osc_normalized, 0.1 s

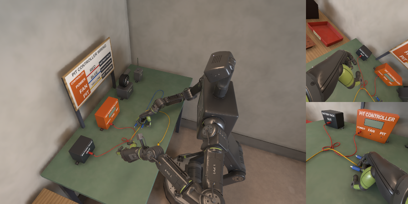R 457 -54 818, 2 51 -86, 100 -2 1, 19, tips 17 23 106, 17 69 106, 6 44 74, -10 40 66, -22 39 60. L 475 281 1081, 46 -75 -48, -74 -62 25, 12, tips 17 -28 106, 17 -66 108, 6 -44 74, -10 -40 66, -22 -39 59. Base. Camera 236 816 1963, 12 -70 -70, -98 -18 1

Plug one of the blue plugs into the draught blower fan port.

[0.011, 0.005, -0.001, 0.000, 0.000, 0.000, 0.55, 0.000, 0.000, 0.000, 0.000, 0.000, 0.000, 0.000, 0.000, 0.000, 0.000, 0.000, 0.000, 0.000, 0.000, 0.000, 0.000, 0.000, 0.000, 0.000, 0.000, 0.000, 0.74, 0.000, 0.000, 0.000, 0.000, 0.000, 0.000, 0.000, 0.000, 0.000, 0.000, 0.000, 0.000, 0.000, 0.000, 0.000, 0.000, 0.000, 0.000]
